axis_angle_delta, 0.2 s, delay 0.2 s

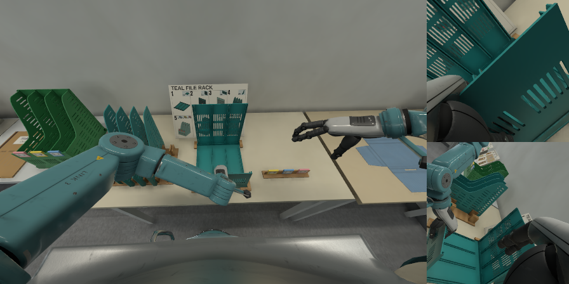R 348 -309 340, 10 15 -98, 48 86 18, 96, tips 15 -12 123, 21 106 124, 4 106 125. L 357 -47 69, -2 -1 -100, -100 -1 2, 0, tips 15 -39 124, 23 -51 125, 4 -52 126. Base. Camera 119 -3 680, 60 -2 -80, -4 -100 0

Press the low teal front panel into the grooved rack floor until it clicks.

right position: 0.0 0.0 0.0
left position: 0.0 0.0 -0.7; thumb: 0.2 -1.8 -0.7; index: -0.3 1.2 -0.6; middle: 0.0 0.6 -0.3
base: 0.0 0.0 0.0
